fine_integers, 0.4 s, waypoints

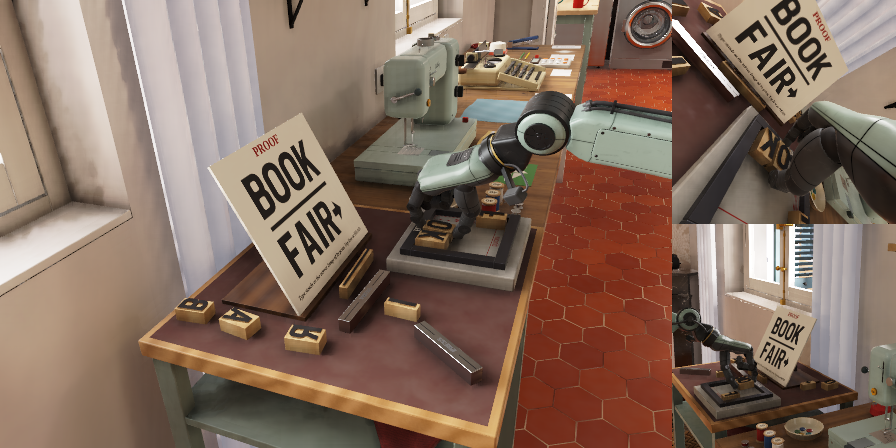R 601 -234 51, 6 -33 -94, 95 -26 16, 28, tips 19 24 149, 20 88 150, 8 54 76, -13 52 67. Base. Camera 628 632 484, 16 -88 -44, -99 -14 -6
60115,-23352,5104,22720,16844,-2064,2785,1916,2428,14856,1987,8823,14988,821,5422,7555,-1340,5163,6703,0,0,0

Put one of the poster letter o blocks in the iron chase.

60119,-23365,5061,22716,16844,-2061,3045,1902,2221,14891,1959,9035,15017,824,5425,7548,-1338,5167,6696,10,0,0
